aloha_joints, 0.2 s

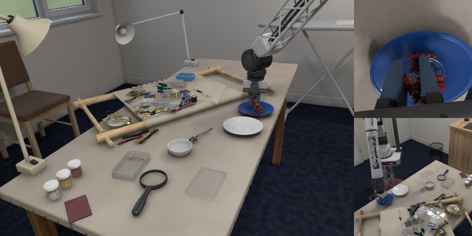R joints -9 28 23 86 0 42 47, 920 146 37, 0 0 -100, -61 -80 0, 19. Camera -68 787 540, 86 -25 -44, -31 -95 -7
[-0.161, 0.494, 0.401, 1.508, -0.002, 0.738, 0.812, 0.20]

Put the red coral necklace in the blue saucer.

[-0.161, 0.494, 0.401, 1.507, -0.002, 0.738, 0.812, 0.37]
